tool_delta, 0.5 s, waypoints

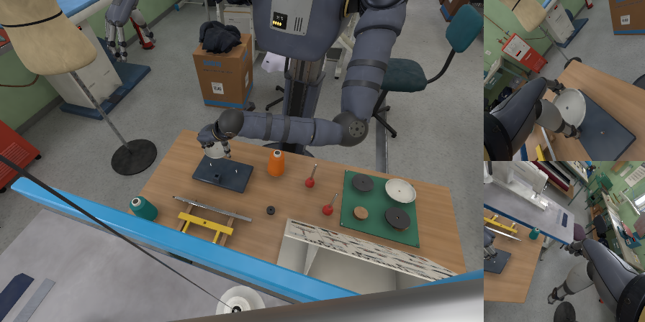R -326 314 660, 0 100 0, -55 0 -84, 96, tips 15 -12 123, 21 106 124, 4 106 125, -13 107 122, -28 104 102. L -127 605 512, -1 100 2, 78 2 -63, 88, tips 15 6 125, 24 -98 125, 6 -96 125, -10 -43 56, -22 -41 51. Base. Camera 758, -5 80 59, 100 6 0

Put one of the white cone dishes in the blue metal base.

R500500500 L487455573500499494485t500481502i499510502m501509500r499500500l500500500 B500500500
